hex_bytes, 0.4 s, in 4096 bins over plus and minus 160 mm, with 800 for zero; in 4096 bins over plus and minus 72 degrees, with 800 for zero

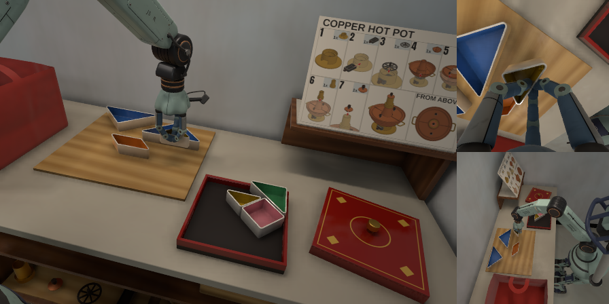R -117 425 693, 0 100 0, -16 0 -99, 0, tips 0 -9 145, 5 3 145, -5 3 145. Base. Camera 528, 6 55 83, 99 -10 0

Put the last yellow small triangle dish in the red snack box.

C13B0C7B18047FD59CB6B800800800800800800800800800800800800
